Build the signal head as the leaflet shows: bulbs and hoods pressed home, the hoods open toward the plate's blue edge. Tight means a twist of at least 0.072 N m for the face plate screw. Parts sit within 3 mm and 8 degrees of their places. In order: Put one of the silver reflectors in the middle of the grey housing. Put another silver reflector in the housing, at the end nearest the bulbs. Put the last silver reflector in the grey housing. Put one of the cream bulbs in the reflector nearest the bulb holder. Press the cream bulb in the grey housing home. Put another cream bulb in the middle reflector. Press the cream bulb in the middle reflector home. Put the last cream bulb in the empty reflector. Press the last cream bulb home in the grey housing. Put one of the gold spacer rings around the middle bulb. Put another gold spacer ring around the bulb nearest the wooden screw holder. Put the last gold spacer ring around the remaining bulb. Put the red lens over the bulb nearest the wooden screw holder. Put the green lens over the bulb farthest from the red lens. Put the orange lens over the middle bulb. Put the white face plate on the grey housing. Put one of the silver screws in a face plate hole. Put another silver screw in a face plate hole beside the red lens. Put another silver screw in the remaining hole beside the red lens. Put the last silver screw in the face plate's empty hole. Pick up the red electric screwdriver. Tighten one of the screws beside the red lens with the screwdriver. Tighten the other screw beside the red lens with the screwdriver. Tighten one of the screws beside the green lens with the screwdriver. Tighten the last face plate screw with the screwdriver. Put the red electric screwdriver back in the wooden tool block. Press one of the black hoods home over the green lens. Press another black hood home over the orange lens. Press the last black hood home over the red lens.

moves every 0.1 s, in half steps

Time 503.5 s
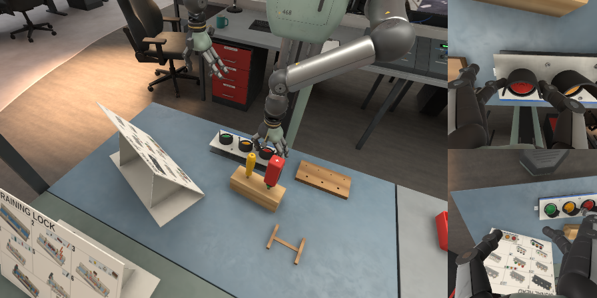C547 R479609455501600500589499454070t500455645i523600631m500543647r477601631e450519520 L548670405502600500412502548052t500536644i523422645m500466646r477422645e608556400

Lm500499500
Lt500500499
L505498504
L505488504t500504500i500498499m500496500r500498499
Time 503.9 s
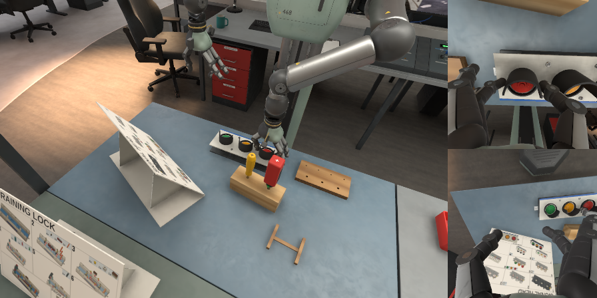C547 R479609455501600500589499454070t500455645i523600631m500543647r477601631e450519520 L548670405502600500412502548056t500538644i523422645m500464646r477422645e608556400

L504474502t500507501i500488494m500492500r500488493
L503452501t500508501i500483490m500492500r500486492
L503432501499500503500t500505501i500484490m500495501r500486492
L503412501t500502500i500487491m500499500r500489492
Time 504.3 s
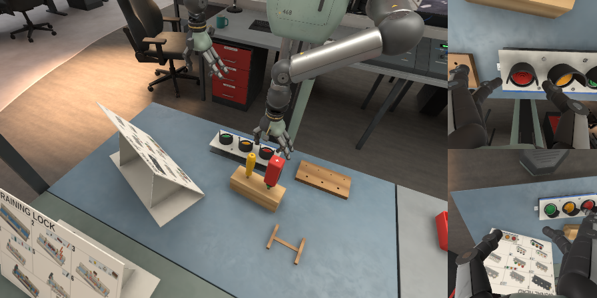C547 R479609455501600500589499454070t500455645i523600631m500543647r477601631e450519520 L548660406501600500412501548070t500545645i523407637m500457646r477409638e611550399

L506398501499500503500i500491493r500490493
L504400502i500494495r500492494
L504412502
L503432501i500496497r500498498
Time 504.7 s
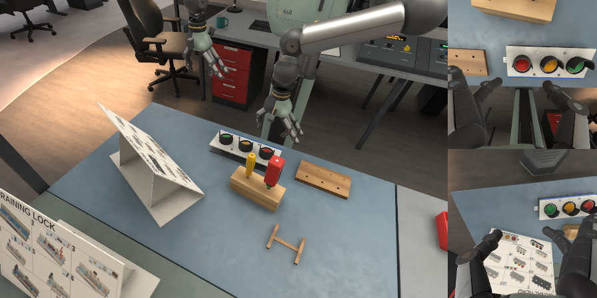C547 R479609455501600500589499454070t500455645i523600631m500543647r477601631e450519520 L548639406500600500412500548070t500545645i523400632m500457646r477398630e616538399

L503456501e500462507
L503478501i500497498e497470507
L501492502r500497497e495490503
hold
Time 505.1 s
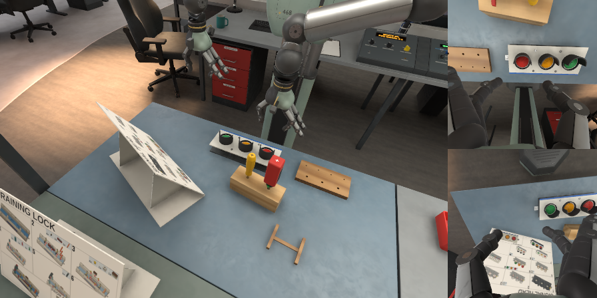C547 R479609455501600500589499454070t500455645i523600631m500543647r477601631e450519520 L548633406500600500412500548070t500545645i523397629m500457646r477400632e616532400

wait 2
Lr500497497
hold
L504500500
hold
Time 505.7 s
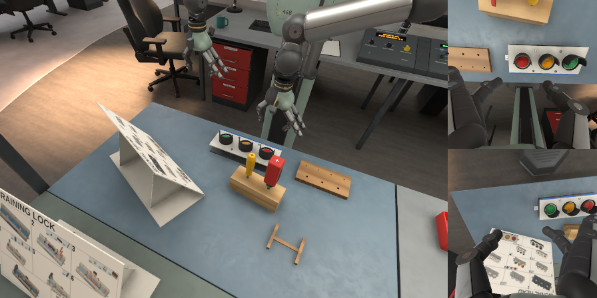C547 R479609455501600500589499454070t500455645i523600631m500543647r477601631e450519520 L548633406500600500412500548070t500545645i523398630m500457646r477400631e616532400

hold
hold
hold
hold
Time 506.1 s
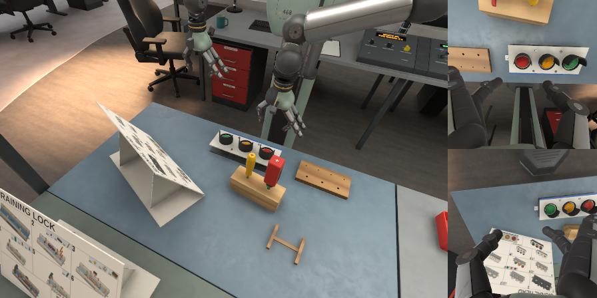C547 R479609455501600500589499454070t500455645i523600631m500543647r477601631e450519520 L548633405500600500412500548070t500545645i523398630m500457646r477400631e616532400

hold
hold
hold
hold
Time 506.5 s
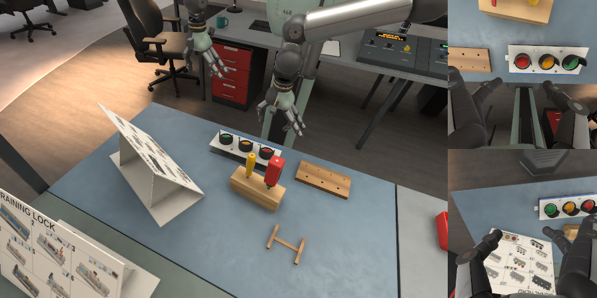C547 R479609455501600500589499454070t500455645i523600631m500543647r477601631e450519520 L548633405500600500412500548070t500545645i523398630m500457646r477400631e616532400

done
